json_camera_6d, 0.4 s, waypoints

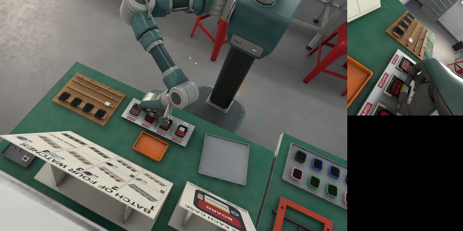R -84 -3 919, -8 48 87, -90 -41 15, 7, tips 18 31 106, 18 62 108, 7 45 63, -10 43 56, -22 42 51. Base. Camera 827, 9 -48 -87
{"arm": {"position": [-0.084, -0.003, 0.919], "rotation": [-0.428, 0.777, -0.462, -0.900, -0.410, 0.145], "gripper": 0.007, "thumb": [0.018, 0.031, 0.106], "index": [0.018, 0.062, 0.108], "middle": [0.007, 0.045, 0.063], "ring": [-0.010, 0.043, 0.056], "little": [-0.022, 0.042, 0.051]}, "base": [0.000, 0.000, 0.000]}

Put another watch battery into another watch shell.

{"arm": {"position": [-0.083, -0.002, 0.921], "rotation": [-0.421, 0.784, -0.457, -0.904, -0.405, 0.137], "gripper": 0.000, "thumb": [0.017, 0.037, 0.104], "index": [0.019, 0.055, 0.105], "middle": [0.007, 0.045, 0.063], "ring": [-0.010, 0.043, 0.056], "little": [-0.021, 0.041, 0.051]}, "base": [0.000, 0.000, 0.000]}
